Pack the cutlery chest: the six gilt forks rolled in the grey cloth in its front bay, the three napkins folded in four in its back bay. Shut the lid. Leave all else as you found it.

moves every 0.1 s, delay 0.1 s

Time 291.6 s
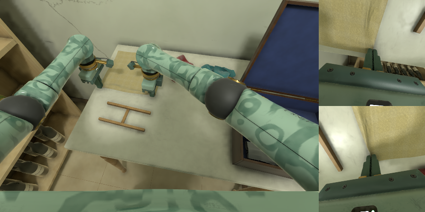C558 R494642351500600501522499598002e539571296 L432643362500600500478500402001e420581292 E500558

R500478500503500500500 L501478502503500500500
R501472500503500499500 L501472502503500499500
R501473501503500499500 L501472502504500499500
R500473502504500499500 L501473502504500499500
R501475501503500499500 L501475502503500499500
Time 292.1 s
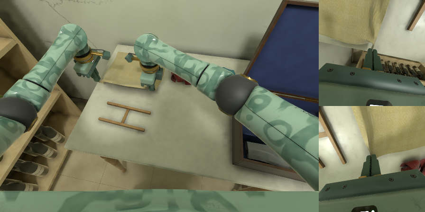C558 R494630352501600506522494597002e545571298 L433631363501600506478507403001e416580290 E500558

R501484500502500499500 L500483501
hold
R500499500500500500500
hold
hold
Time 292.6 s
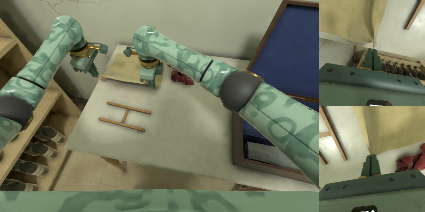C558 R494625352502600509522491597002e548570299 L433626364502600508478509403001e414579290 E500558

hold
hold
R500486501503500499500 L501486501503500499500
R501471503506500499500 L502472503506500499500
R501466504507500499500 L502466503507500499500
R501467504506500498500 L501467503507500498500
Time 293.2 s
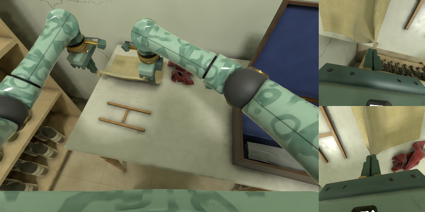C558 R495617353503599514522485596002e550568301 L433618365503599514478514403001e412579290 E500558

R501469504506500498500 L501469503507500498500
R501469504507500498500e507485507 L501469503506500498500
R501470504507500499500 L502470502506500498500
R501471503507500499500 L502472502507500499500
R501472502507500498500 L501472502507500499500
